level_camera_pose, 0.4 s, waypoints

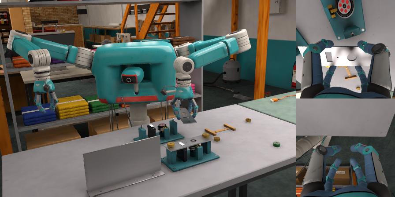R -440 357 1157, 1 100 0, -95 1 31, 34, tips 0 -24 123, 24 0 123, 0 24 123, -24 0 123. L 137 419 1190, 0 100 1, -80 -1 60, 73, tips 0 43 123, 44 0 123, 0 -43 123, -44 0 123. Camera 522, -1 28 96, 100 5 0
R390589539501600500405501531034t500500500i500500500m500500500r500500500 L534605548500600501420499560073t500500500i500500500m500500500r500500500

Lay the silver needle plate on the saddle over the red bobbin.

Rr499500500 L514602543500600501491499600059t500485497i478501495m500523495r523501495
